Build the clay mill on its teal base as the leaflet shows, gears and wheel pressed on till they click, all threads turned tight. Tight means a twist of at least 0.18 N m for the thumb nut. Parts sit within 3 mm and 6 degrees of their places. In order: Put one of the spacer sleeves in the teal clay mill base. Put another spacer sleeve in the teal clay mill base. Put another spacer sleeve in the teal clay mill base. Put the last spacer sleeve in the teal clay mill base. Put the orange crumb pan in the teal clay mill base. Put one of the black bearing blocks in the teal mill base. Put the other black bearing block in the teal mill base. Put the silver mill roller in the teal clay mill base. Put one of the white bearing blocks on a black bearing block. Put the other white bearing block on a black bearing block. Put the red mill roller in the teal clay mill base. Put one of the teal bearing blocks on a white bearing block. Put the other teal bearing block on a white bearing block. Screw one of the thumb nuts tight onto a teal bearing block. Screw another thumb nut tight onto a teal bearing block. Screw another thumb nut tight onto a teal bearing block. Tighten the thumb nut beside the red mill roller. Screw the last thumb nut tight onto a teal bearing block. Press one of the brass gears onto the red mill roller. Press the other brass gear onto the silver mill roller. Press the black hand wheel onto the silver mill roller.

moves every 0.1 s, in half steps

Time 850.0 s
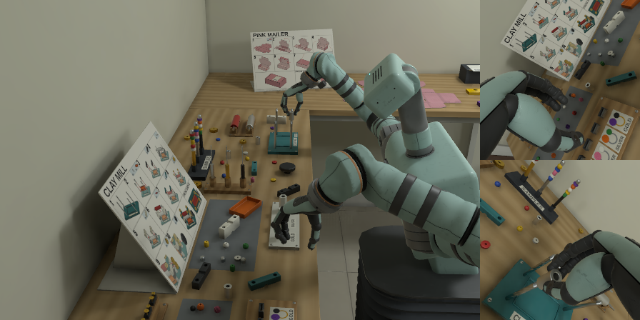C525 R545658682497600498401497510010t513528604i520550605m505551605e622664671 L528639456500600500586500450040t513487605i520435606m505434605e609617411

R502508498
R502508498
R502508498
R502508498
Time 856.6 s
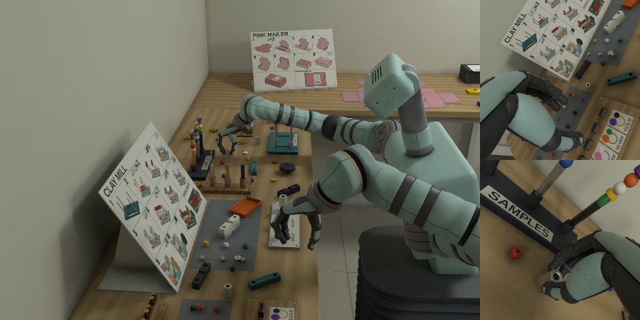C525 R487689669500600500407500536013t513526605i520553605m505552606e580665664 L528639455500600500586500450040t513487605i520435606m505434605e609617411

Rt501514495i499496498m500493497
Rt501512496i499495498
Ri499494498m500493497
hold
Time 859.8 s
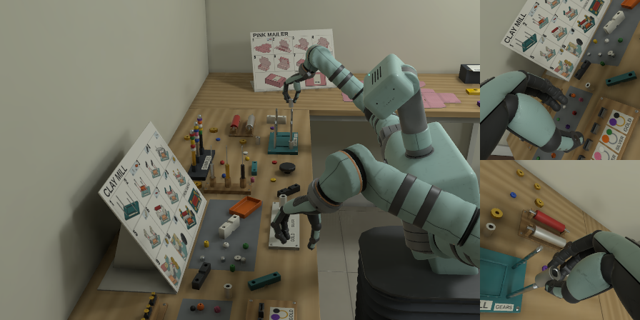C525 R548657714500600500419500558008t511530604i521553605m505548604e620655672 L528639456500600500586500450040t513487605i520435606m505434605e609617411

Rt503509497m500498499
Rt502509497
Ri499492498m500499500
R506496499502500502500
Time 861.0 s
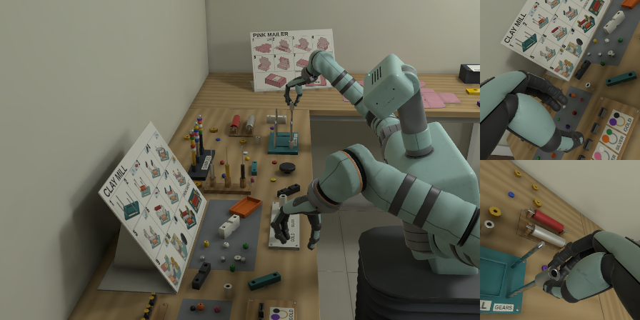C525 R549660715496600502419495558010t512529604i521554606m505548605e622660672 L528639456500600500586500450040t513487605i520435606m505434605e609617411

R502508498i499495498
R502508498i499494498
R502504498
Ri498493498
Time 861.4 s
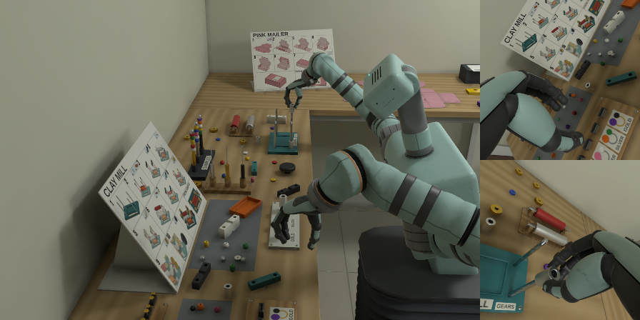C525 R549662715496600502419495558010t513529605i521554605m505549605e622662672 L528639456500600500586500450040t513487605i520435606m505434605e609617411

Rt501507498i498492498
Rm500499500
Rt502508498
R502512500491500504500t502507498
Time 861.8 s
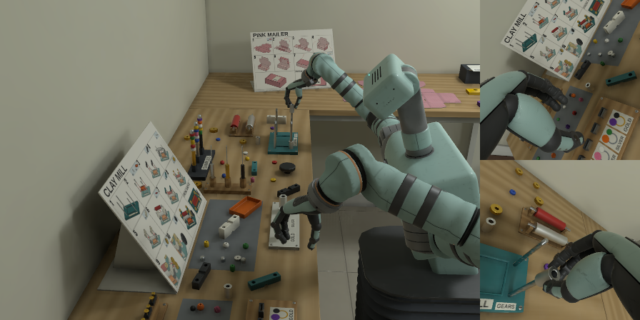C525 R549662715496600502419495558010t513529605i520553606m505548605e622662672 L528639456500600500586500450040t513487605i520435606m505434605e609617411

R504536503480500510500i499494498
R504556503473500515500t501505498i499495498m500501500
R506568503472500517500t501505499i499495499
R506568503472500517500t501504499e495556485
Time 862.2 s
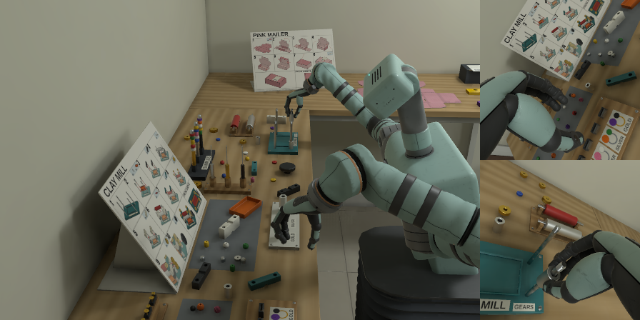C525 R549674715486598484419498559010t513529604i520554605m505549605e623670670 L528639456500600500586500450040t513487605i520435606m505434605e609617411

R504562503473500515500t501508498i499492498m500498500e488548486
R504548501480500510500t502511497i499490497m500497499
R504534499491500504500t502510497i499491497
R502516498t502508498i499493498
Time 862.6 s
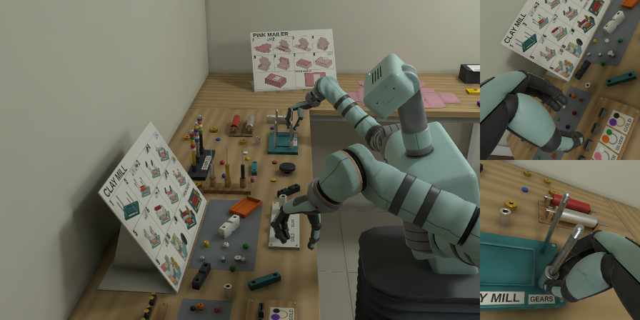C525 R549686715478593470419500559010t513529604i521553606m505550606e622678667 L528639456500600500586500450040t513487605i520435606m505434605e609617411

Rt501505498i499495498m500498499
Rt501504499m500499500
Rt501503499i499496499
Rt501505498i498493498m500498499
Rt501509497i498492497m500497498
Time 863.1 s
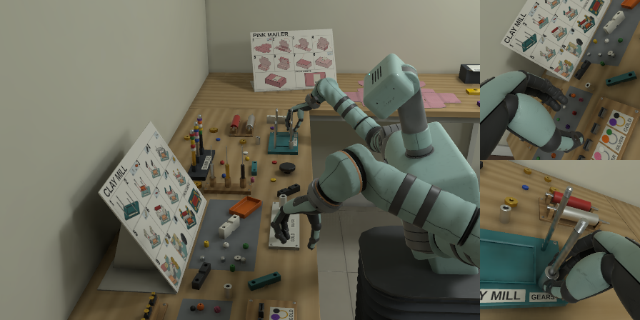C525 R549686715478593470419500559011t513528604i520554606m505550606e622679667 L528639456500600500586500450040t513487605i520435606m505434605e609617411

Rt501506498i499494498m500498499
Rt500502500i500499500m500499500
Rt500499500i500501500m500501500
R502494498t500498500i500502500m500502500
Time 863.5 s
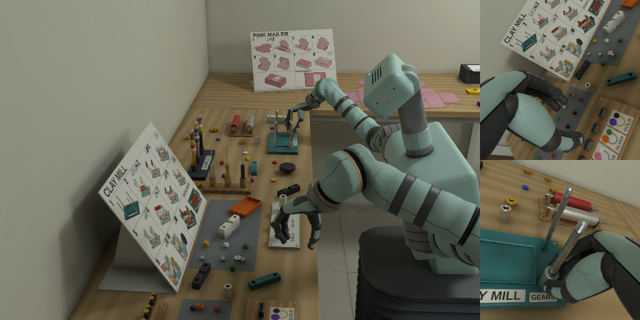C525 R549686715478593470419500559012t513528604i521555606m505550606e622679667 L528639456500600500586500450040t513487605i520435606m505434605e609617411

R502492498t500498500i500502500m500503500
Rt500497500i500503500m500503500
R502492498t500494500i500506500m500508500
R502482498t500489500i500510500m500512500
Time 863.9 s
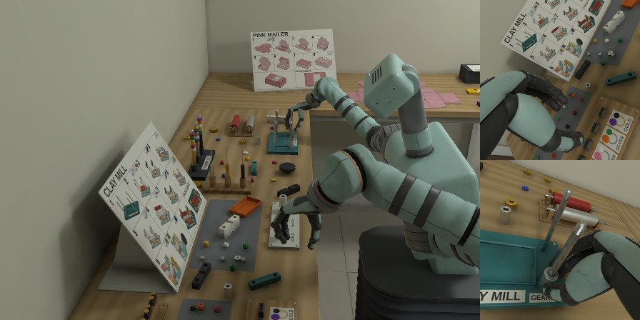C525 R549685715478593470419500559019t513524604i521558606m505554605e622678667 L528639456500600500586500450040t513487605i520435606m505434605e609617411

R500466498t500490500i500507500
R498438498t500493500i500503500
R497414495502500498500
R491400492509500494500
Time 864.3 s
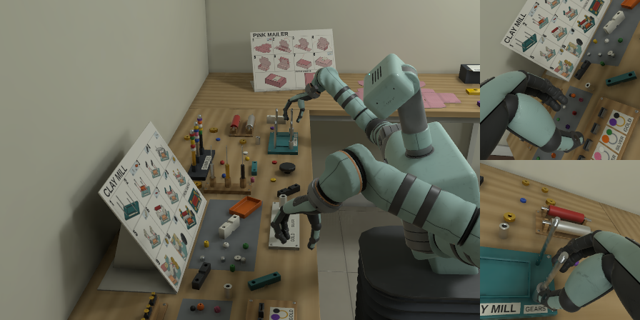C525 R549674715479593471419500559037t512515604i521565606m505564605e621670670 L528639456500600500586500450040t513487605i520435606m505434605e609617411

R482398488516500491500
R465406481518500489500e469424513
R448428476519500487500
R432472471519500485500
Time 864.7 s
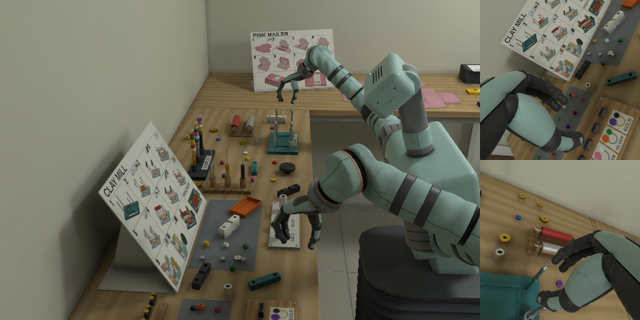C525 R541655712487598483419500559038t512514604i521565606m505564605e616653673 L528639455500600500586500450040t513487605i520435606m505434605e609617411

R423520467519500487500
R429552468519500487500
R438572472518500489500
R446580476513498494500
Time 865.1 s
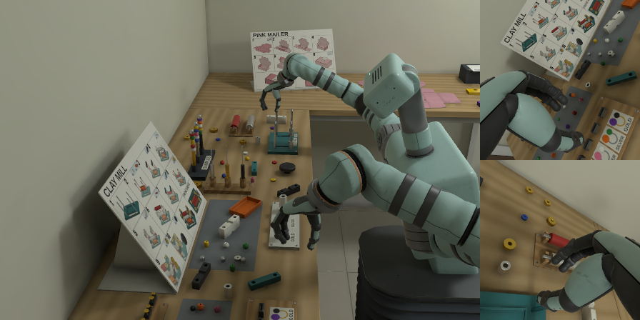C525 R526664706498600497420500559038t512514604i521565606m505564605e610648672 L527639455500600500586500450040t513487605i520435606m505434605e609617411

R451580479507498497500e470530498
R463568483
R474552487
R489526494
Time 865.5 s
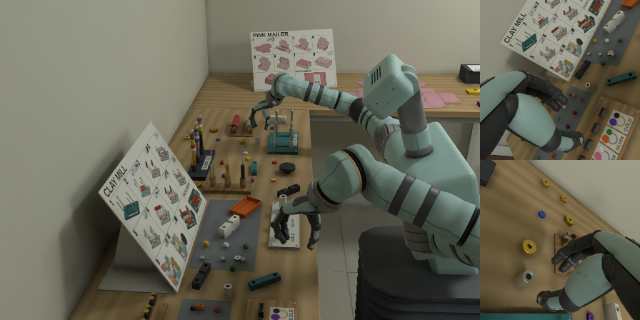C525 R517680703500600500419500559038t512514604i521565606m505564605e606654672 L527639456500600500586500450040t513487605i520435606m505434605e609617411

hold
hold
hold
R496518489t500504500i499496500m500496500
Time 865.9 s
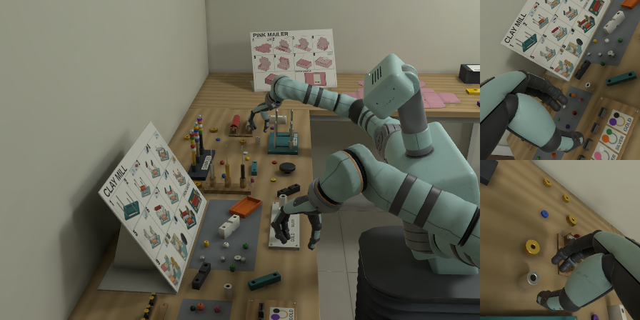C525 R516681703500600500419500559038t512514604i521565606m505564605e605655672 L528639455500600500586500450040t513487605i520435606m505434605e609617411

R490538480t500503500i499498500m500498500
R493536484t501509499i499495499m500496499
R499524494t500501500i500498500m501499500
R502510498t500506499i500495499m500496499
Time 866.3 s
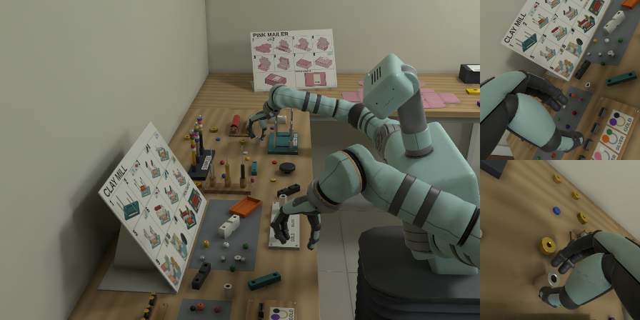C525 R515688700500600500419500559028t513520604i520560605m505561605e605658672 L527639456500600500586500450040t513487605i520435606m505434605e609617411

Rt500499500i500499500m500498500
Rt500505499i500498499m500497499
Rt500498501i500501501m500500501
Rt500500501i500499501m500498501
Rt500502501i500493501m500496501
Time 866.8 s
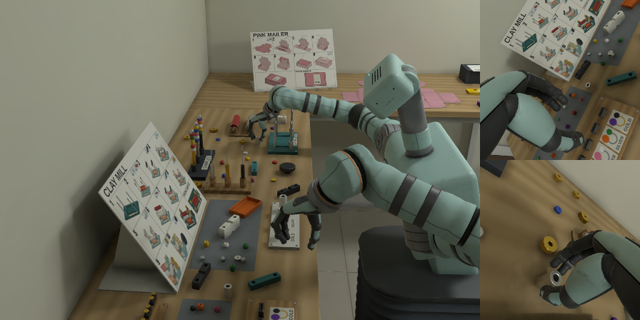C525 R515689700500600500419500559025t513521604i520559606m505558605e605659672 L528639455500600500586500450040t513487605i520435606m505434605e609617411

Rt500505500i500494500m500495500
Rt500505500i500493500m500494500
Rt500505500m500495500
Rt500505499i500496499m500497499
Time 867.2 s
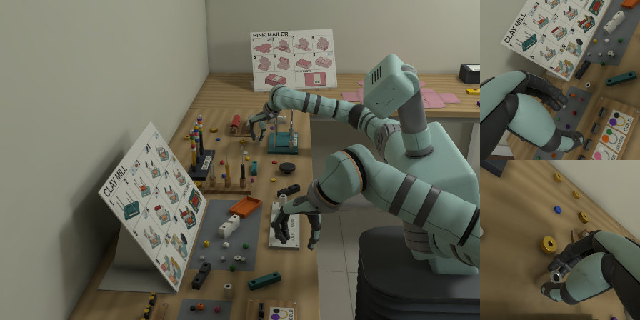C525 R515689700500600500419500559014t513526605i520552606m505552606e605659672 L528639455500600500586500450040t513487605i520435606m505434605e609617411

Rt501512496i499493497m500495497
Rt501518493i499491496m500492496
hold
hold
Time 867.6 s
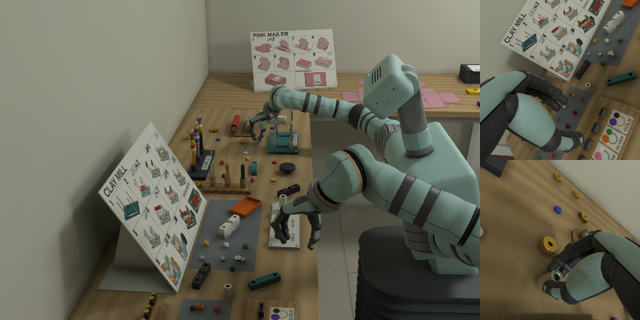C525 R515689700500600500419500559010t513528604i520550605m506551605e605659672 L528639456500600500586500450040t513487605i520435606m505434605e609617411

R502484498i498492497m499492496
R504466501
R517440509
R531418520500498500500
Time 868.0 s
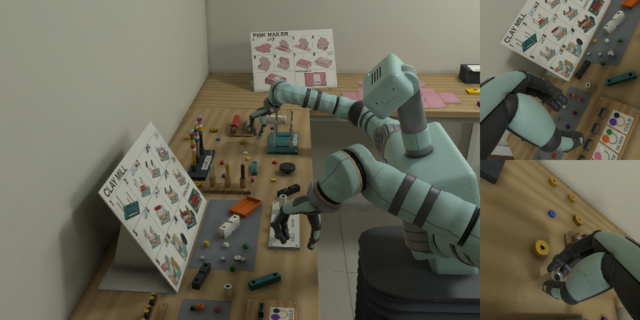C525 R516682701500600500419500559010t513528604i520550605m505551605e606655672 L527639456500600500586500450040t513487605i520435606m505434605e609617411

R541410530500492500500
R548410536500484500500
R553414541500476500500
R555422543500472498500
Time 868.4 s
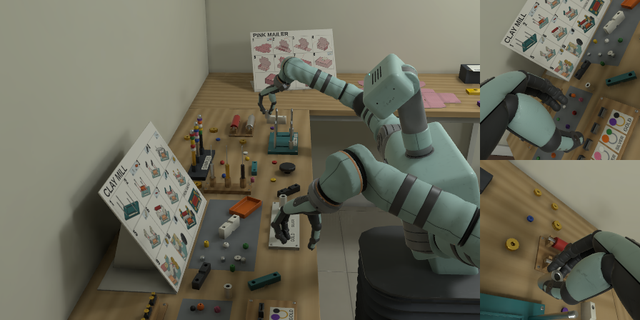C525 R526663709499600500413500549010t513528604i520550605m505551605e609648672 L528639455500600500586500450040t513487605i520435606m505434605e609617411

R548448537500474498500
R538474527500480500500
R522490514502490500500
R509496504
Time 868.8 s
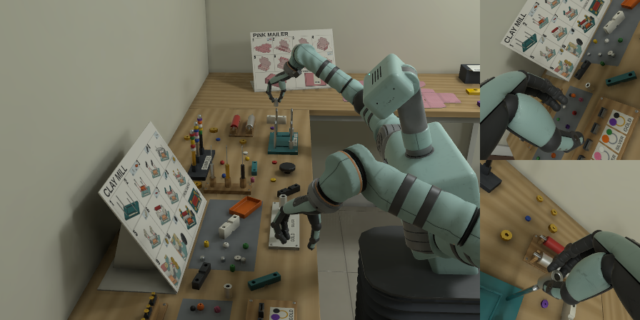C525 R533656715499600500406499535010t513528604i520550605m505551605e609646672 L528639456500600500586500450040t513487605i520435606m505434605e609617411

hold
hold
hold
R503500496
R505502497500500502500
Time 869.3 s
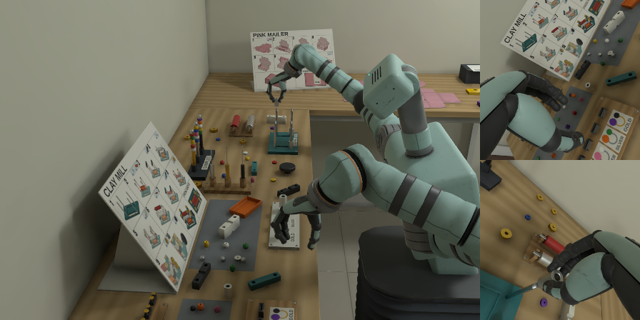C525 R533657715500600500407500536010t513528604i520550605m505551605e609646672 L528639456500600500586500450040t513487605i520435606m505434605e609617411

R505504497
R503506496
R502510498
R502510498
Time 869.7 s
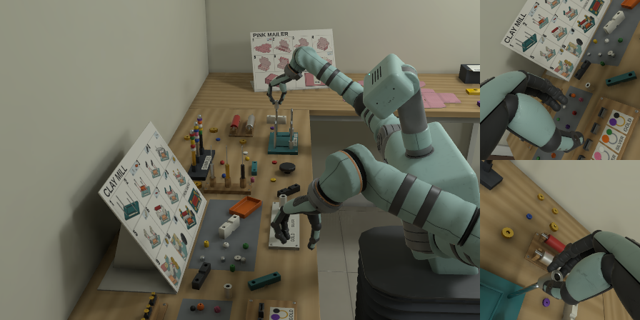C525 R534659715499600500407499536010t513528604i520550605m505551605e610649673 L528639456500600500586500450040t513487605i520435606m505434605e609617411

R502508498
R503506496
R503506496
R502508498
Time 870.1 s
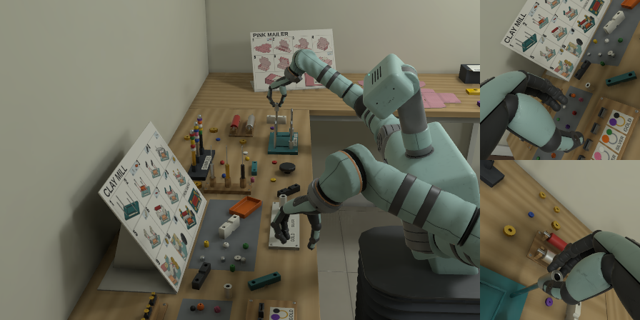C525 R534661715499600500407499536010t513528604i520550605m505551605e611650673 L528639456500600500586500450040t513487605i520435606m505434605e609617411

hold
hold
hold
R502520500487500506500
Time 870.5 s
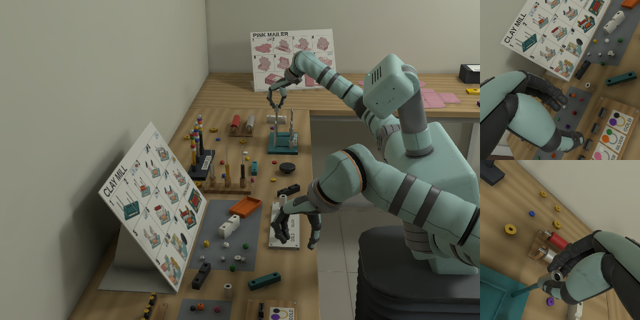C525 R534662715499600500407499536010t513528604i520550605m505551605e611651673 L528639456500600500586500450040t513487605i520435606m505434605e609617411

R504548503474500509500
R506564503468500510500
R504570503468500510500
R504566503470500511500
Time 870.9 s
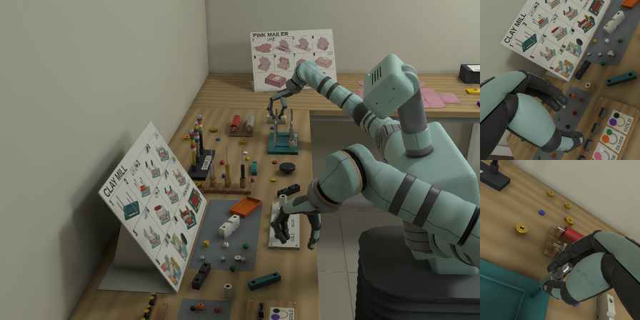C525 R534676715492597478407500536010t513528604i520550605m505552605e610659672 L528639456500600500586500450040t513487605i520435606m505434605e609617411

R504558501472500509500
R504542501483500505500
R504526499
R502510498
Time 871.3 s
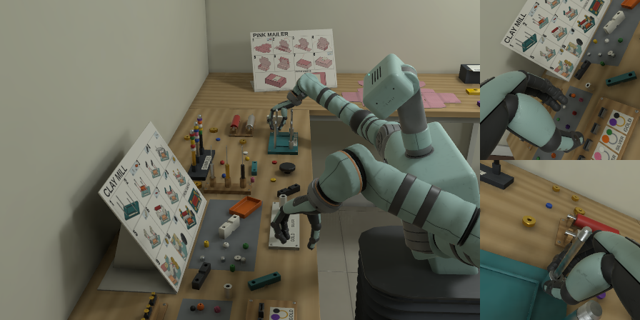C525 R534686716487593465407501536010t512528604i520550605m505552604e608665671 L528639456500600500586500450040t513487605i520435606m505434605e609617411

R502500498
hold
hold
Rt501508498i499496499m500496499 L484518511500506500500t500499500i500501500m500501500
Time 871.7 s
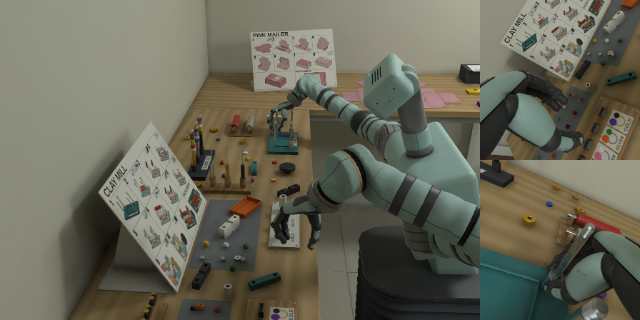C525 R534686716487593465407501536010t512528604i520550605m505552604e607665671 L527639456500600500586500449040t513487605i520435606m505434605e609617411

R502496498t500501500i500500501m500499500 L463540526500510500500
Rt500499500i500501500m500501500 L449556535500514500500
R502494498t500498500i500501499m500502500 L442566540500516500500
Rt500498500i500502499m500502500 L437572543500518500500
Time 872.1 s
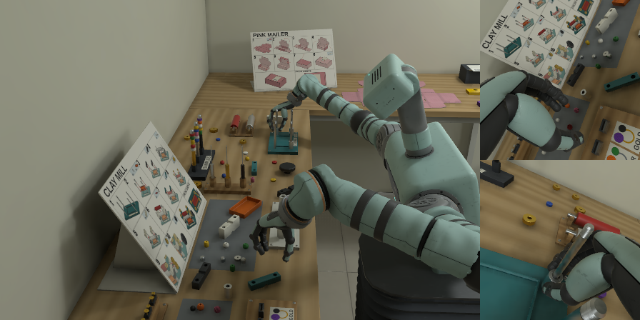C525 R534686716488593465407501536014t512526604i520552605m505554605e607665671 L515653464501600500580499440038t513486605i520435606m505435605e595619409

R502490498t500498500i500503500m500503500 L435572545502518502500
R502480498t500492500i500510500m500508500 L435572545502518502500
R503468496t500488500i500512500m500511500 L437570545500518502500
R502440488502498500500m501508500 L435570545500518502500
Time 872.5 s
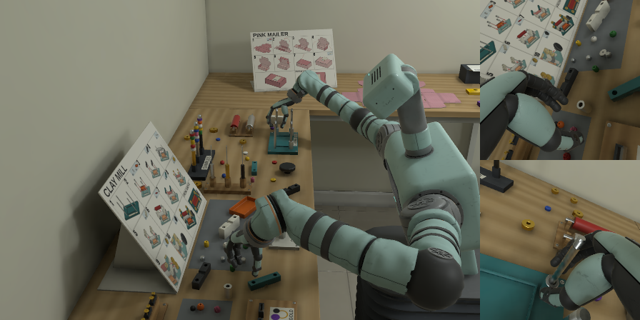C525 R534681715488593465407501535033t512517604i520562605m505563605e607663671 L500669474501600500571499429038t513486605i520435606m505435605e575627411

R502412476504494501500e495466505 L435566543502518502500
R502404456506486501500 L447556533500514502500
R504408438510480500500 L463542526500510502500
R506418424512478500500 L481522513
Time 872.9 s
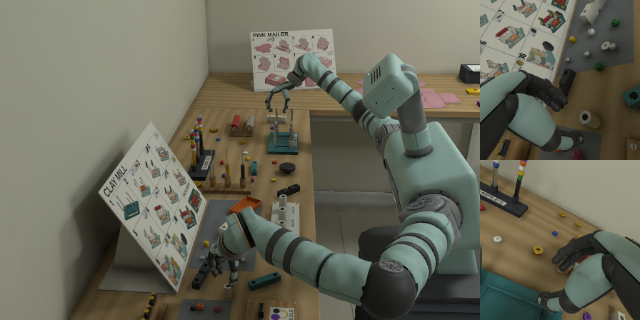C525 R534662705491595470403499525039t512514604i520565605m506565605e609655672 L490681482501600500563499423038t513486605i520435606m505435605e560636416

R506426412512476500500
R508436404512476500500
R509444400512474500500
R507452398510474500500
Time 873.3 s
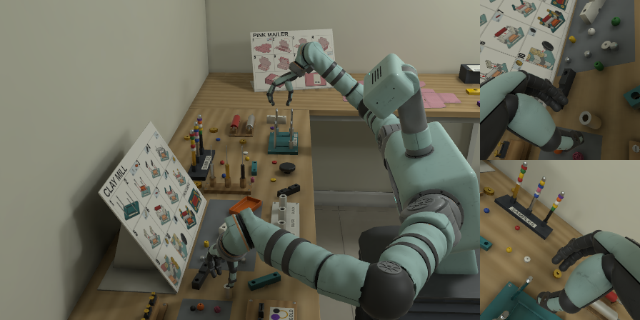C525 R535649685496598479400497507039t512513604i520565605m506565605e614652673 L490681482500600500563500423038t513486605i520435606m505435605e559637416

R508458394510476500500
R512462392510476500500
R514466391510476500500
R515472389510476500500e496480499
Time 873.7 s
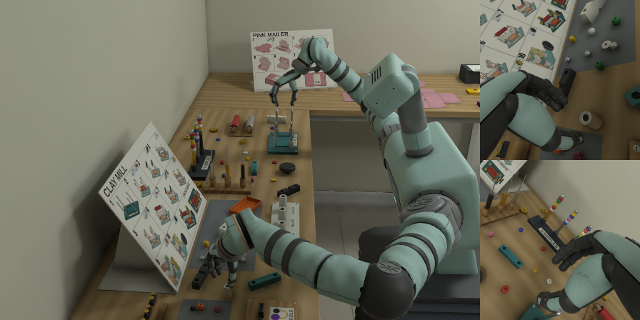C525 R537642662499599488401498489039t512513604i520565605m506565605e615647673 L490681482500600500563500423038t513486605i520435606m505435605e559637416

R517474389510474500500e490474498
R521478390512474500500e488472498
R524484393510476500500
R526494413508480500500
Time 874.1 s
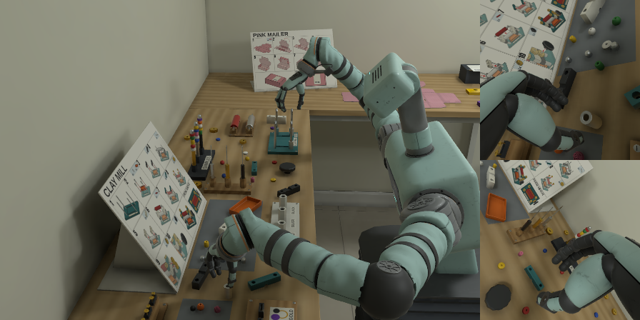C525 R541638639500600498404500472039t512513604i520565605m506565605e614642672 L489681482500600500564500423038t513486605i520435606m505435605e559636416

R526502440506486499500
R516502468502492500500
R508498491498496500500
hold
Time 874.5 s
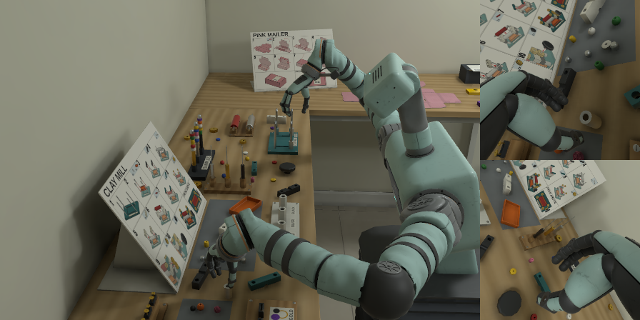C525 R544639634500600500406500466039t512513604i520565605m506565605e614641672 L489681482500600500564500423038t513486605i520435606m505435605e559637416

R502498500
L504500501t500497500i500503500m500503500
L511518508t500495500i500506500m500505500
L518534514500502500500i500505500m500505500
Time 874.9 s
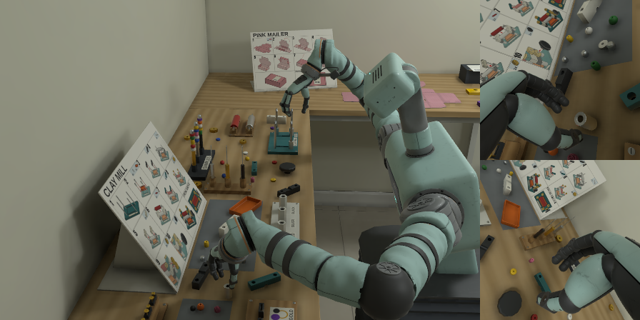C525 R544639634501600500406500466039t512513604i520565605m506565605e614641672 L491684483500600500563500423031t513483605i520439606m505439605e559637416

L513534508t501486497i499507498m500506498
L506524503t500499500i500501500m500501500
L504512501t499501500
Lm500499501
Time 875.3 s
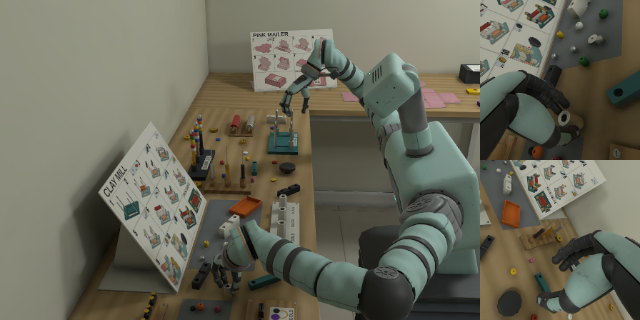C525 R544639634501600500406500466039t512513604i520565605m506565605e614641672 L492689484500600500563500422025t513479604i520441605m505441605e559639416

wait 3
Lt500498500i500504500m500503500
Lt500495500i500506500m500505500
Li500506500m500505500
Lt500496500i500506500m500505500
